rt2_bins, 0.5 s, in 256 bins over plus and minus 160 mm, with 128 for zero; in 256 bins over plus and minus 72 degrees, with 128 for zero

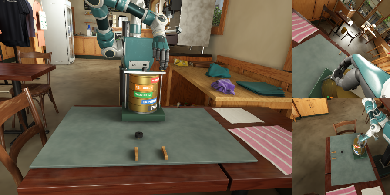R 431 51 268, -1 0 -100, 99 -16 -1, 24, tips 15 26 124, 24 66 126, 6 65 125, -10 43 56, -22 42 51. Base. Camera 1266 -282 412, -90 28 -33, 28 96 6

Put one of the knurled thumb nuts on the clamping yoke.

0 128 128 128 128 129 159 178 127 117 131 130 139 130 128 136 130 128 128 128 128 128 128 128 128 128
